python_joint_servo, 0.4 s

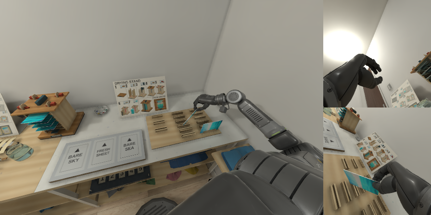R joints -24 61 33 101 95 -53 -37, 401 -481 207, 29 12 -95, 86 40 31, 0, tips 16 39 124, 23 52 125, 7 51 125, -11 43 56, -22 42 51. L joints -5 21 33 77 -12 51 30, 436 532 205, 98 18 0, -3 15 -99, 13, tips 15 -33 124, 24 -61 126, 6 -61 125, -10 -40 66, -22 -39 60. Torso joints 393. Base. Head -29 42. Camera 63 -41 673, 65 -36 -67, -48 -88 0
right.servo_j([-0.416, 1.069, 0.578, 1.771, 1.657, -0.925, -0.653])
right.gripper.move(0.000)
right.move_thumb(0.016, 0.039, 0.124)
right.move_index(0.023, 0.052, 0.125)
right.move_middle(0.007, 0.051, 0.125)
right.move_ring(-0.011, 0.043, 0.056)
right.move_little(-0.022, 0.042, 0.051)
left.servo_j([-0.092, 0.364, 0.570, 1.344, -0.205, 0.894, 0.526])
left.gripper.move(0.013)
left.move_thumb(0.015, -0.033, 0.124)
left.move_index(0.024, -0.061, 0.126)
left.move_middle(0.006, -0.061, 0.125)
left.move_ring(-0.010, -0.040, 0.066)
left.move_little(-0.022, -0.039, 0.060)
torso.move(0.393)
base.move(0.000, 0.000, 0.000)
head.move(-0.500, 0.729)

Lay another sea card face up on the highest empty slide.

right.servo_j([-0.383, 1.080, 0.468, 1.949, 1.526, -0.828, -0.746])
right.move_thumb(0.016, 0.053, 0.119)
right.move_index(0.022, 0.048, 0.123)
right.move_middle(0.006, 0.043, 0.121)
right.move_ring(-0.011, 0.043, 0.055)
right.move_little(-0.021, 0.041, 0.051)
left.move_thumb(0.015, -0.032, 0.124)
left.move_index(0.023, -0.061, 0.126)
left.move_little(-0.021, -0.039, 0.060)
